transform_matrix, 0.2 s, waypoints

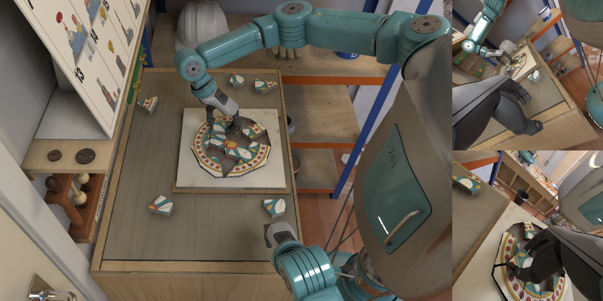R 466 -325 52, 14 -3 -99, -94 30 -14, 36, tips 15 21 124, 21 72 125, 4 72 125. L 349 82 87, 0 0 -100, -19 98 0, 50, tips 15 -14 125, 21 -79 126, 4 -79 125. Base. Camera 479 389 842, -3 -62 -79, -100 3 1
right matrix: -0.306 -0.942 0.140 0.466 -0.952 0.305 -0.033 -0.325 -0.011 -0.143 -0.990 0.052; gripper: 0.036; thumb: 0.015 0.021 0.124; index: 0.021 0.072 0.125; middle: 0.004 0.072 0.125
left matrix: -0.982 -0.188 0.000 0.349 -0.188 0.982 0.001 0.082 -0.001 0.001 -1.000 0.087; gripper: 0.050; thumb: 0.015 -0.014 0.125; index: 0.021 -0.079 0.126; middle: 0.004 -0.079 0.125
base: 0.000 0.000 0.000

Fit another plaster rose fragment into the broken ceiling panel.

right matrix: -0.305 -0.926 0.224 0.464 -0.952 0.303 -0.041 -0.325 -0.030 -0.226 -0.974 0.047; gripper: 0.021; thumb: 0.016 0.029 0.123; index: 0.021 0.067 0.124; middle: 0.004 0.069 0.124
left matrix: -0.982 -0.188 0.001 0.349 -0.188 0.982 0.001 0.082 -0.001 0.001 -1.000 0.087; index: 0.021 -0.080 0.126
